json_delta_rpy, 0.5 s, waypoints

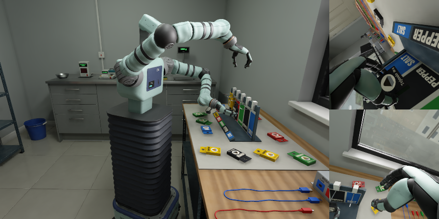R 566 11 431, 2 34 -94, 100 0 2, 34, tips 12 16 104, 18 63 105, 3 63 105. L 549 156 129, 89 39 -24, -40 92 -1, 51, tips 12 -7 104, 18 -70 105, 3 -70 105. Base. Camera 650 -1030 538, -41 85 -33, 90 43 0

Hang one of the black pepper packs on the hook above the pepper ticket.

{"right": {"position": {"x": -0.3, "y": 0.1, "z": 0.1}, "rotation": {"roll": 0.0, "pitch": -0.1, "yaw": 0.0}, "thumb": {"thumb_x": 0.1, "thumb_y": -0.3, "thumb_z": 0.0}, "index": {"index_x": -0.1, "index_y": -0.4, "index_z": 0.0}, "middle": {"middle_x": 0.0, "middle_y": 0.1, "middle_z": 0.0}}, "left": {"position": {"x": 37.3, "y": 17.2, "z": -3.1}, "grip": 0.45, "thumb": {"thumb_x": 1.0, "thumb_y": -12.0, "thumb_z": -1.0}, "index": {"index_x": -0.2, "index_y": 8.4, "index_z": -0.6}, "middle": {"middle_x": 0.0, "middle_y": 5.3, "middle_z": -0.7}}, "base": {"forward": 0.1, "left": -0.1, "turn_left": 0.0}}
